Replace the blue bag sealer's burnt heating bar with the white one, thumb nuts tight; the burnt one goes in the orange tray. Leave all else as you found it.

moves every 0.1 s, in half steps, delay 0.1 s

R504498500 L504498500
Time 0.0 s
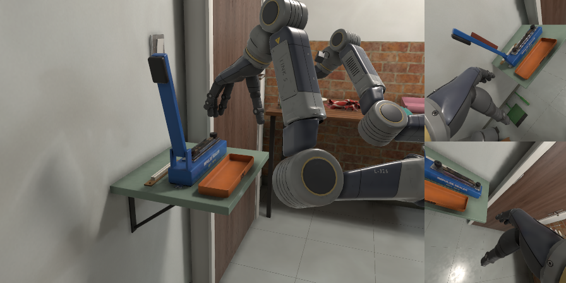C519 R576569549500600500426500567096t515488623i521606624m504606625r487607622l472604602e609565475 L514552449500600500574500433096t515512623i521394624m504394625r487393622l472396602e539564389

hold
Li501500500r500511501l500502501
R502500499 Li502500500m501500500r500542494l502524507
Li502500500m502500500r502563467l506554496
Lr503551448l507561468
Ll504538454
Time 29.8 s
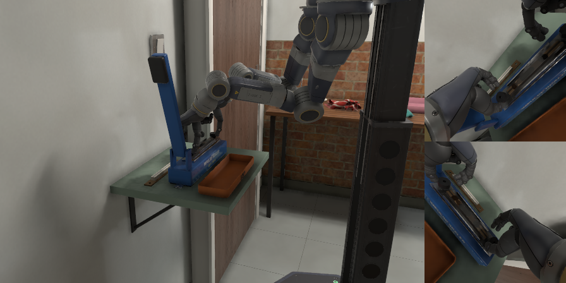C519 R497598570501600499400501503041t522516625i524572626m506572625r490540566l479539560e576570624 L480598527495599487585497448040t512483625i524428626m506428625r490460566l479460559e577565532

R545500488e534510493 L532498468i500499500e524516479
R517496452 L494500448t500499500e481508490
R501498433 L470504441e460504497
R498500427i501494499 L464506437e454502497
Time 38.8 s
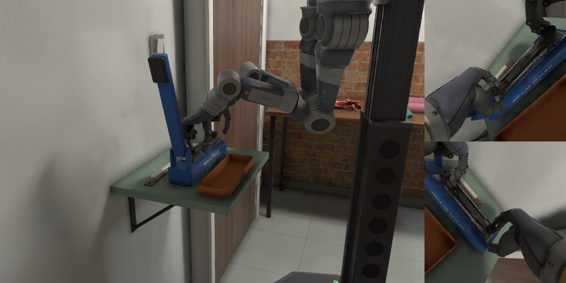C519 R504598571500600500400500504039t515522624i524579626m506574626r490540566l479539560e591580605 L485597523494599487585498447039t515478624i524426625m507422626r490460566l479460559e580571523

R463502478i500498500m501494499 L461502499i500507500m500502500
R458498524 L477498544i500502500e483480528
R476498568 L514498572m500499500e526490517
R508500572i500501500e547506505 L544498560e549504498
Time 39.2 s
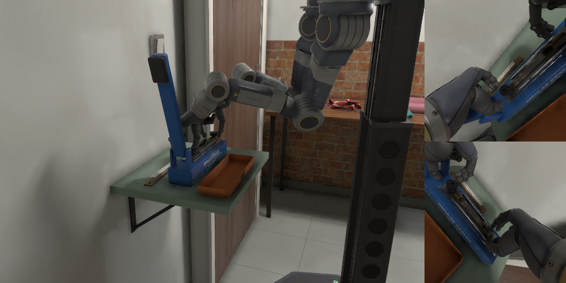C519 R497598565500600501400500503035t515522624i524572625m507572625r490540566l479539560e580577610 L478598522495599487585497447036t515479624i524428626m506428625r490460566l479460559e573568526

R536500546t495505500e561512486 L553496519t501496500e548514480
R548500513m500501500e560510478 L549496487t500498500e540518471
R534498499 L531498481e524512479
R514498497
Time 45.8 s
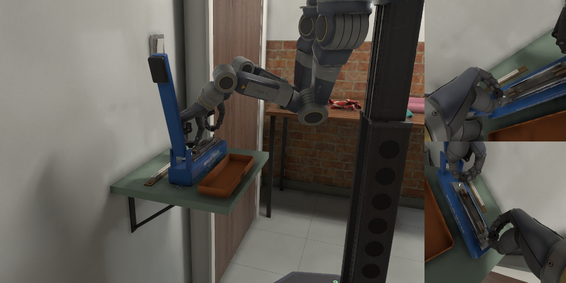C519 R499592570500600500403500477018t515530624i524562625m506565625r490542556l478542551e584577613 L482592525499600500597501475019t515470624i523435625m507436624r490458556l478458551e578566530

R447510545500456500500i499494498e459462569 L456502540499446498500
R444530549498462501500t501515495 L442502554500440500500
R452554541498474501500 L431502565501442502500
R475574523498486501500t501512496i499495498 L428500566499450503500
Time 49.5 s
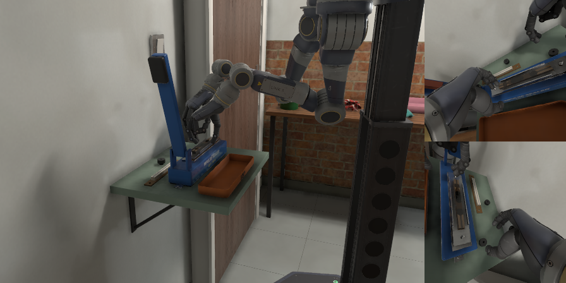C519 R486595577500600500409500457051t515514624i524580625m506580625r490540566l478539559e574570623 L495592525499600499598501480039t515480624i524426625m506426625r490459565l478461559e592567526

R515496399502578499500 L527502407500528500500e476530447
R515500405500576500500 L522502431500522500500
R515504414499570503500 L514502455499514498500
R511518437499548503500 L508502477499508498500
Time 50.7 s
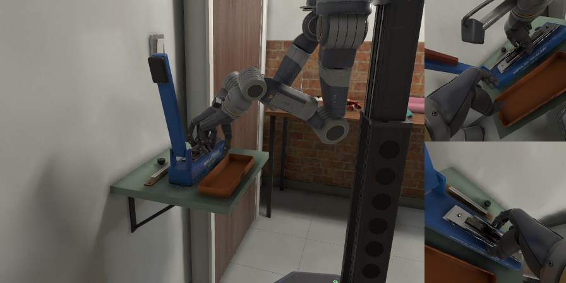C519 R491602547500600500407500537051t515514624i524580625m506580625r490540566l478539559e558571601 L502592502500600500589500455039t515480624i524426625m506426625r490460566l478461559e587576513

Rt500501500i500499500m500499500
Rt500505500i500495500m500495500 Lt501499500i499501500
Lt501492499i499504499m500504499r500499499l501500499
Rt500505500i500496500m500495500 Lt500499500i499500500m501500500r500499500l501500500
Rt500504500i500496500m500495500 Lt500492499i500504500m500504499r500500499l501500499
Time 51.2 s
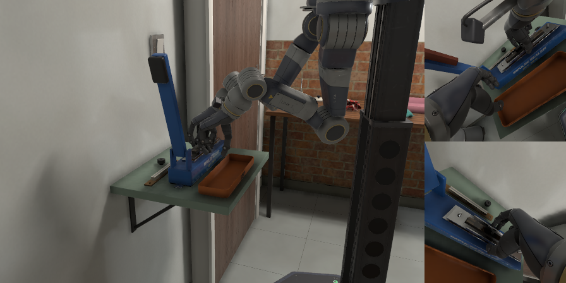C519 R491602547500600500407500537043t515518624i524576625m506576625r490540566l478539559e558571601 L502592502500600500589500455033t515476624i523428625m506428624r490460565l479461559e587576513

Ri500496500 Lt500500501i501501501m500502501r500500501l500500501
Rt500503500m500496500 Lt500497500i500501500m500502500r500501500
Rt500503500i500496500m500495500 Lt501489498i499505499m500506499r500500498l500500498
Rt500499500m500501500 Lt500502500i500501500m500501500r500500501l500501500
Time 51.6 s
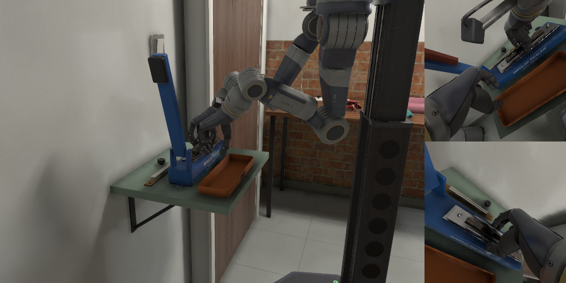C519 R491602547500600500407500537036t515520624i524572625m506571625r490540566l478539559e558571601 L502592502500600500589500455029t515474624i524430625m506430625r490460566l479461559e587576513

Ri500500501m500501500 Lr500500501l500500501
Rt501508499i500498500m500496499r500500499
R502496499t501518497i499494499m500491498r500500497l501500497
R502492499t502524494i499490497m500488496
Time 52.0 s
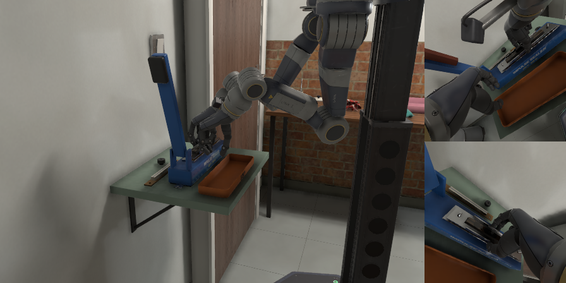C519 R491602547500600500407500537035t515521624i524571626m506571625r490540566l478539559e558571601 L502592502500600500589500455029t515475624i524431625m506431625r490460566l478461560e587576513

R500486500t502522494i499490497r500500497
R500480500t502522494i499488497m499487496r500500497l501500498
R502474499l501501498
R503466501r500500497l500500498
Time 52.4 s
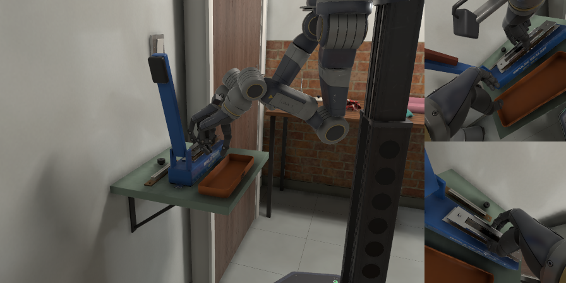C519 R491599547500600500407500537033t515523624i524570625m506570625r490540562l479540556e557571601 L502592502500600500589500455030t515476624i524431625m506431625r490460566l478461560e587576513

R503460501r500500497l500500498
R503462501
R508476510t501523494r500501497l500501498
R513488523
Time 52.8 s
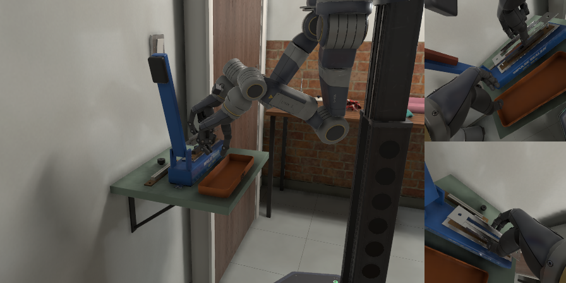C519 R491591547500600500407500537033t515523624i524570625m506570625r490540559l479540553e554569600 L502592502500600500589500455030t515476624i524431625m506431625r490460566l478461560e587576513

R523494545e533514528
R532494567r500501499l500501499e554520536 L502498504
R540494587e581528534 L500498515500498500500
R547492600e602532523 L496500532
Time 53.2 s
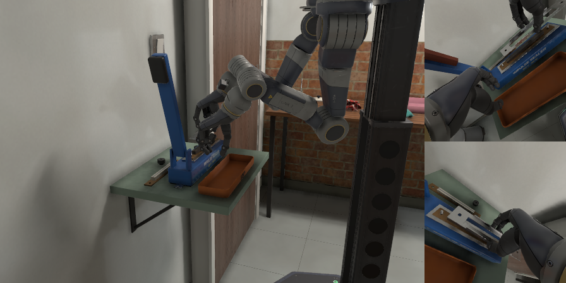C519 R496590559500600500407500537033t515522624i524570625m506570625r490541557l478541552e561572606 L501592503500600500589500455030t515476624i524431625m506431625r490460566l478461560e587576513

R550492603r499501499e618536493 L490500560500496500500
R551492604e628536444 L483500587500494500500
R549492605e620526397 L479500608500494500500
R548492603 L475498618501494502500
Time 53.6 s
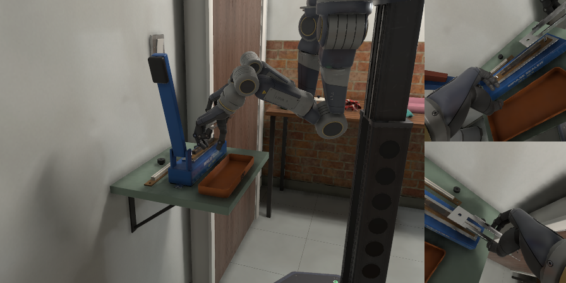C519 R507588582500600499407500537033t515522624i524570625m506570625r490542556l478542551e588580602 L498592518501600500591499458030t515476624i524431625m506431625r490460566l478461560e588573517

R543494590 L474500621501494502500
R535494574 L476504611500494500500e500466552
R526496552 L483522576501496502500e503480529
R517498530 L492542540501498502500
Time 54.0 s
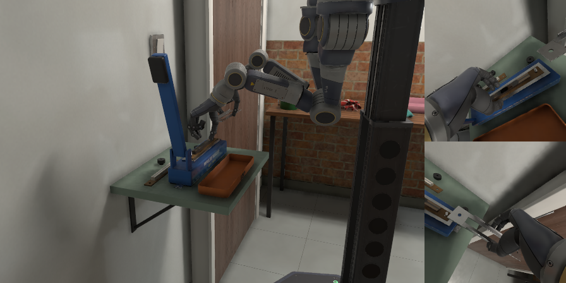C519 R515587601500600499407500537032t515522624i524570625m506570625r489542556l478542551e601581580 L492593544500600500592500462030t515476624i524431625m506431625r490460566l478461560e588566529

R509498511 L500540511
L503526497
L502512495
hold
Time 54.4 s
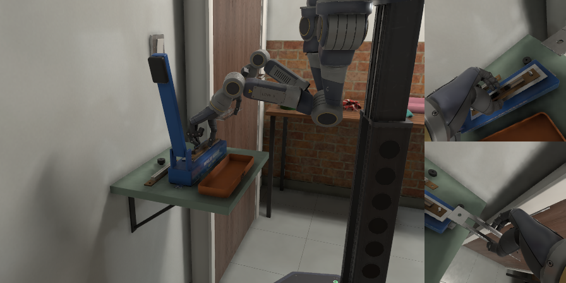C519 R516587604500600500407500537032t515522624i524570625m506570625r489542556l478542551e602580578 L491601547500600500593500462030t515476624i524431625m506431625r490460566l478461560e589567528

hold
hold
hold
L501498497500498500500t500497500i500504500m500503500
Lt500489500i500512500m500511500
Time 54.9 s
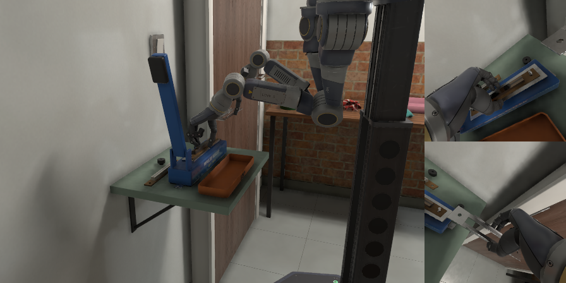C519 R516587604500600500407500537032t515522624i524570625m506570625r489542556l478542551e602580578 L491601547500600500593500462030t515476624i524431625m506431625r490460566l478461560e590567527

Li500512500m500511500
Lt500490500i500506500m500505500
L502500499t500498500
Lt500499499i499504499m500502499
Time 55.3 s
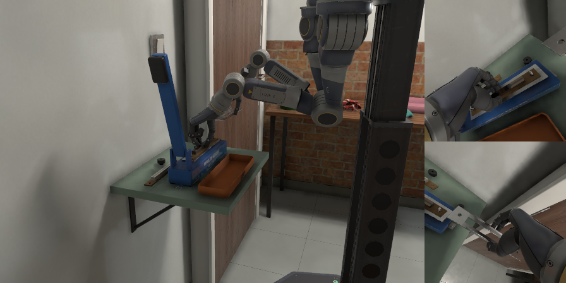C519 R516587604500600500407500537032t515522624i524570625m506570625r489542556l478542551e602580578 L491601547500600500593500463012t515467624i524440626m506440625r490460566l478461560e589567528

L502496499t501492497i499508498m500506498r500500498l501500498
L502492499t502485494i498511496m499509496r500500497
L502484499t502484494l501500497
L504478498t502483494i498510496m499509496r500500497
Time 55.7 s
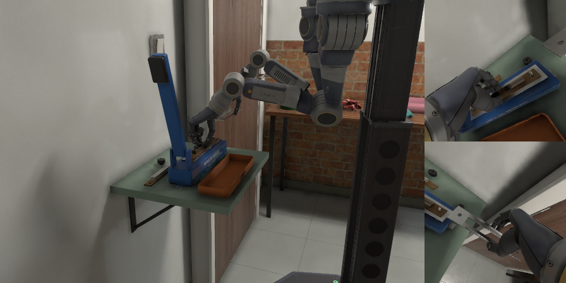C519 R516587604500600500407500537032t515522624i524570625m506570625r489542556l478542551e602580578 L491600547500600500593500463010t515466624i524442626m506441625r490460565l479461558e589567528

L503470497m500508497r500500497l500500497
L501466497t502484495r500500497
L504466498r500500497l500500498
L503468497r500500497l500499498
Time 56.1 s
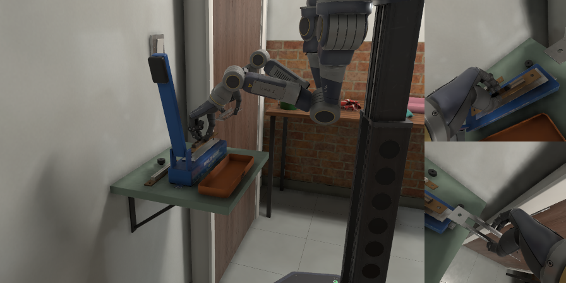C519 R516587604500600500407500537032t515522624i524570625m506570625r489542556l478542551e602580578 L491595547500600500593500463009t515466624i524442625m506442625r490460561l479460555e588565530

L508482488
L516494481r500499498l500499498
L530500462e523512478
L545502441e534520462
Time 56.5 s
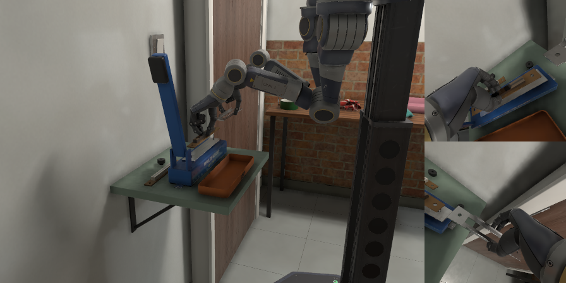C519 R516587604500600500407500537032t515522624i524570625m506570625r489542556l478542551e602580578 L493591545500600500593500463009t515466624i524442625m506442625r490460558l479459553e589565530

L558502425r499499499l500499498e543528446
L561504417e553512461
L556516421502500499500e559460528
L552532431r500499499e552422580
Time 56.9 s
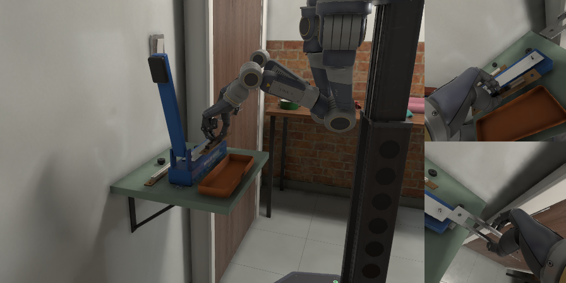C519 R516587604500600500407500537032t515522624i524570625m506570625r489542556l478542551e602580578 L504591530499600500593501463009t515466624i524442625m506442625r490459557l478458551e599569521

Rt500523493i499490498m500487495r500501500 L538552454e530430570
L520566479497500499500e510458541
L507556491e501476523
L502534495e497488514
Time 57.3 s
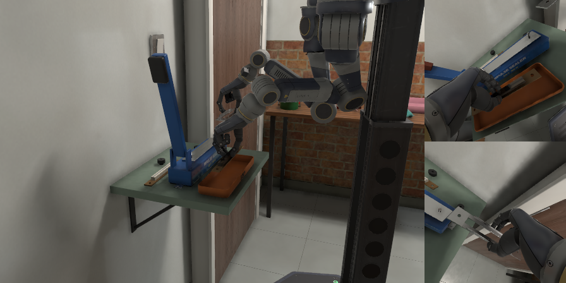C519 R516587604500600500407500537032t514523624i524570625m506570625r490543556l478542551e601580578 L512602520500600501593500463009t515466624i524442625m506442625r490458556l478458551e606556534

L501516497e497494508
hold
hold
hold
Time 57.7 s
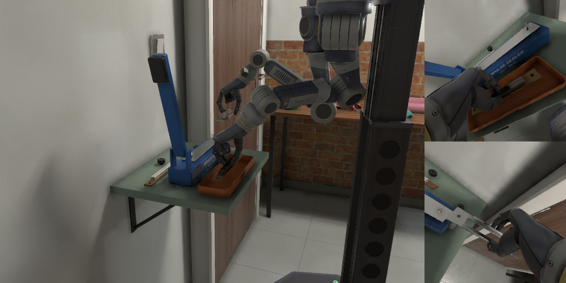C519 R516587604500600500407500537032t514523624i524570625m506570625r490543556l478542551e602580578 L512607519500600500593500463009t515466624i524442625m506442625r490458556l478458551e606554536

L502510499e498496505
L503520501498500501500e496490512
Rt502523494 L501528502e493486516
L501530502e488484518
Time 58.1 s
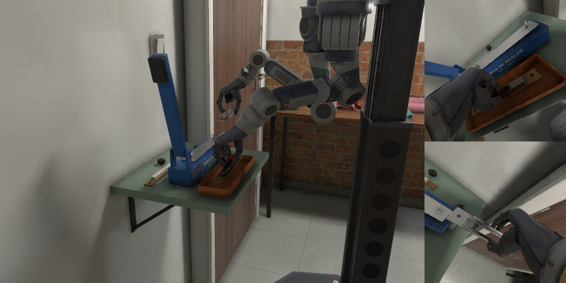C519 R516587604500600500407500537032t514523624i524570625m506570625r490543556l478542551e601580578 L512610519500600500593500463009t515466624i524442625m506442625r490458556l478458551e605553537

L502524499e488486518
L501516497e490492513
L502506499
hold
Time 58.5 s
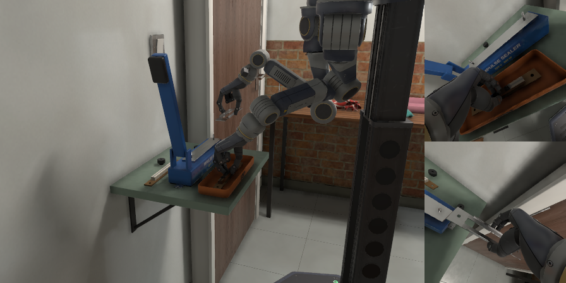C519 R516587604500600500407500537032t514522624i524570625m506570625r490543556l478542551e602580578 L512615520500600499593500463009t515466624i524442625m506442625r490458556l478458551e603550541

hold
Lt501491498i499505499m500504499r500499500e497492508
L502500499500498500500t501500500i500501500m500501500r500500499
Rt503523494 Lt500501500i500499500m500499500r500501500e491486515
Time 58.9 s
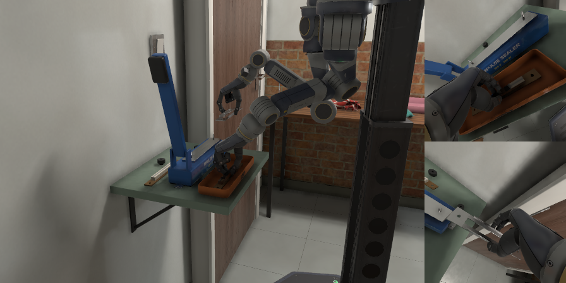C519 R516587604500600500407500537032t514522624i524570625m506570625r490543556l478542551e602580578 L512615520500600499593500463009t515466624i524442625m507441625r490458556l478458551e602549541

L502496499t500503499i500497499m500497499r500501500e488484518
L501486497t500503500i500496500m500496500e488482518
L501472497t500504500i500494500m500495500r500501502l500501501e487474521
L501448497m500496500r500501503l500501503e484458530
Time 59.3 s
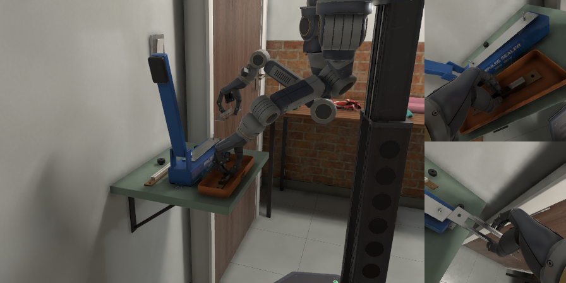C519 R516587604500600500407500537033t515522624i524570625m506570625r490543556l478542551e601580578 L512614520500600499593500464015t515469624i524439625m507439625r490459556l478458550e600546545

L500428500r500501507l501503504e484454530
L488416503l501501506e479458528
L471416508l501501503e463464526
L435444516r500500502l500500502e435480522
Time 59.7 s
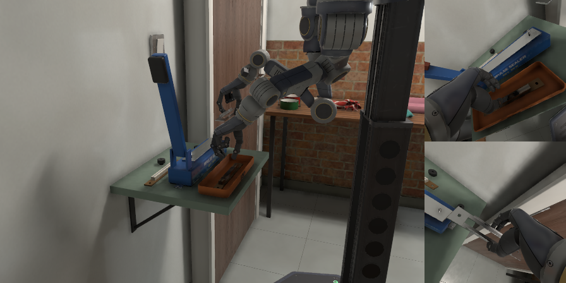C519 R516587604500600500407500537033t515522624i524570625m506570625r490543556l478542551e602580577 L511599520500600499593500464022t515472624i524435625m507435625r490460562l479461555e596537551

L404476524r500500502l500500502e418504510
L390492527r500500502e410508502
L388498528r500500502e409500500
L389500530501498502500l500500502e410492496
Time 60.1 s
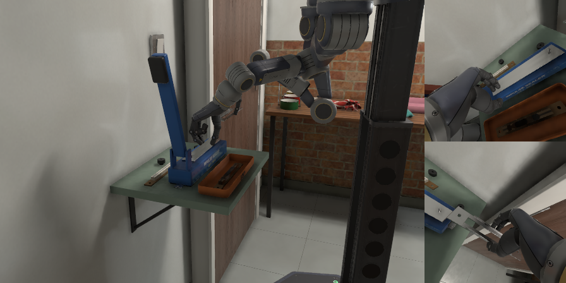C519 R516587604500600500407500537033t515522624i524570625m506570625r490543556l478542551e602580578 L492592525501600499593499464023t515472624i524435625m507435625r490460565l479461558e579535554

L391502529e412488490
L399514528e420496483
L413532525503498501500e430506477
L446554516e456520477
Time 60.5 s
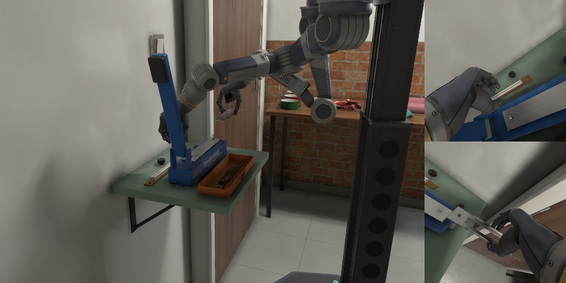C519 R516587604500600500407500537033t515522624i524570625m506570625r490543556l478542551e602580578 L467593531501600499594499465023t515472624i524435625m507435625r490460566l478461560e559533552

L477568507e483530479
L497558503e496528484
L504536500e501518491
L504516500501500502500
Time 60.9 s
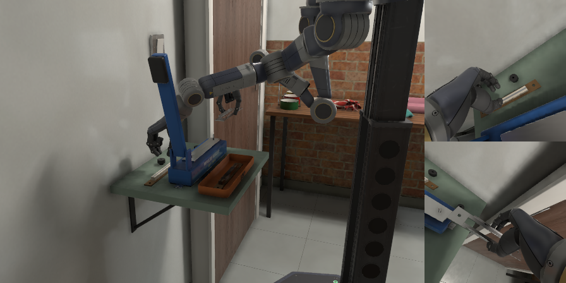C519 R516587604500600500407500537033t515522624i524570625m506570625r490543556l478542551e602580577 L459605534501600500594499466023t515472624i524435625m507435625r490460566l478461560e553538547

hold
hold
L502500499
hold
hold
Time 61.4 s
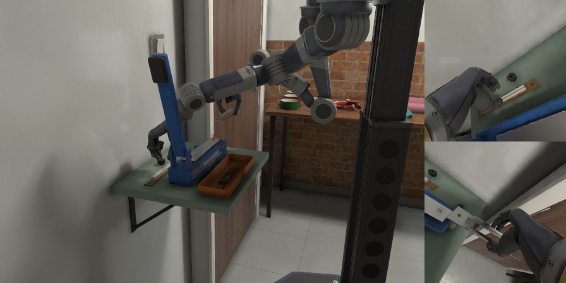C519 R516587604500600500407500537033t515522624i524570625m506570625r490543556l478542551e602580577 L459608534500600500594500466023t515472624i524435625m507435625r490460566l478461560e553539547

L502510499t500505500i500495500m500495500
L501522497500502500500t500507500i500492500m500492500
L501530497
L501532497501502502500
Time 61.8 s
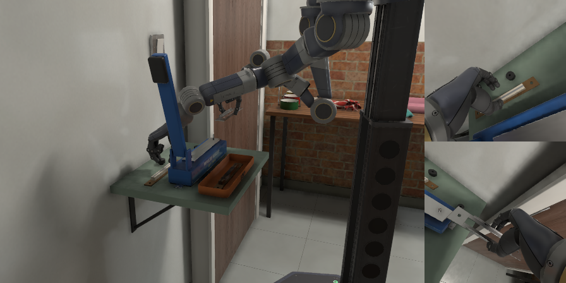C519 R516587604500600500407500537033t515522624i524570625m506570625r490543556l478542551e602580577 L459611534500600500594500465033t515477624i524429626m507429625r490460566l478461560e553540546

L501526497
L501516497
L502508499
hold
